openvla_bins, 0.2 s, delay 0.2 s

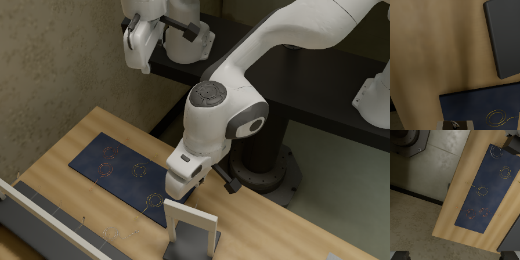R -95 -170 791, 4 65 76, -21 75 -63, 80. L 9 122 869, -6 68 73, -64 54 -55, 1. Camera 851, -1 -61 -79

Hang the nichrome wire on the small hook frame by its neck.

128 128 128 128 128 128 255 132 122 107 98 151 161 16
